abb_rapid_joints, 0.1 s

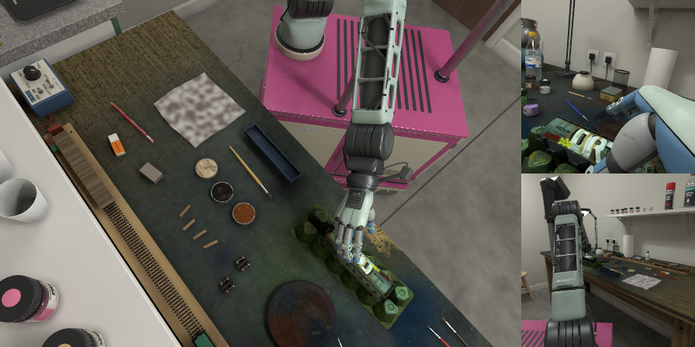R joints -106 33 -10 90 48 -10 1, 139 770 104, -35 56 -76, 55 77 32, 81, tips 13 -9 104, 17 84 106, 3 86 105, -11 86 102, -23 81 89. Camera 403 968 803, -5 -43 -90, -99 -9 9
MoveAbsJ [-106.3,32.8,-10.3,89.8,48.4,-10.3,0.5], vmax, fine, tool0;
g_MoveTo 80.6;
Set_thumb [12.6,-8.6,103.8];
Set_index [17.1,84.2,105.8];
Set_middle [3.3,85.5,105.4];
Set_ring [-10.8,85.6,102.2];
Set_little [-23.2,81.4,89.2];

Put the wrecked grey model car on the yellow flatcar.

MoveAbsJ [-106.1,34.2,-10.6,87.6,55.9,-8.1,-5.6], vmax, fine, tool0;
g_MoveTo 71.6;
Set_thumb [12.6,-1.6,104.3];
Set_index [17.2,82.7,104.7];
Set_middle [3.3,81.4,105.0];
Set_ring [-10.8,81.3,102.3];
Set_little [-23.6,80.6,89.6];
